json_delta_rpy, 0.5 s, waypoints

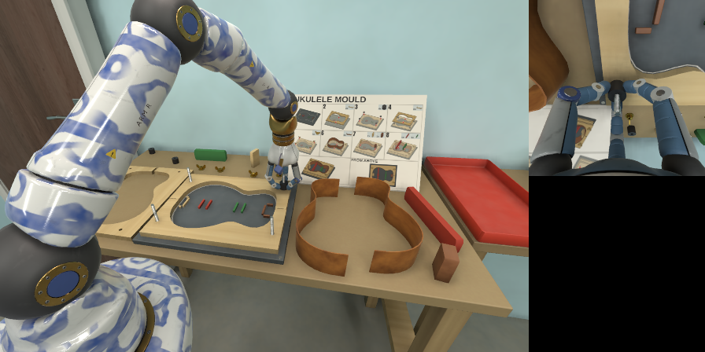R 566 -210 48, 11 1 -99, 49 87 6, 19, tips 0 -19 146, 16 9 146, -13 8 146. Base. Camera -77 -302 463, 84 20 -51, 21 -98 -4

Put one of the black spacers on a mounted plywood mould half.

{"arm": {"position": {"x": -0.1, "y": 0.0, "z": -1.9}, "rotation": {"roll": 0.3, "pitch": -0.6, "yaw": 0.0}, "grip": 0.15, "thumb": {"thumb_x": 0.0, "thumb_y": -1.0, "thumb_z": 0.0}, "index": {"index_x": 1.0, "index_y": 0.1, "index_z": 0.0}, "middle": {"middle_x": -1.3, "middle_y": 1.1, "middle_z": 0.1}}, "base": {"forward": 0.2, "left": 0.6, "turn_left": 0.0}}
